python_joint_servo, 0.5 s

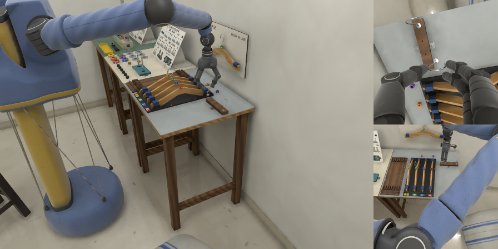R joints 109 40 -122 91 -71 13 -28, 841 -337 954, 0 -1 -100, -98 22 0, 37, tips 0 -30 176, 15 33 178, -15 27 177. Torso joints 711. Base. Camera 151 -1672 1651, 32 78 -54, 91 -40 -4
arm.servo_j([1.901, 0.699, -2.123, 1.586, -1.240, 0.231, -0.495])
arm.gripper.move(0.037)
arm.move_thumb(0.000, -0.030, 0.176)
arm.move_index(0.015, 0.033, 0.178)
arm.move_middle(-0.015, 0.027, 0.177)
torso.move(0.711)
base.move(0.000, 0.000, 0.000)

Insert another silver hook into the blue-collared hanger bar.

arm.servo_j([1.955, 0.647, -2.060, 1.785, -1.275, 0.240, -0.193])
arm.gripper.move(0.022)
arm.move_thumb(0.000, -0.026, 0.175)
arm.move_index(0.015, 0.028, 0.177)
torso.move(0.712)
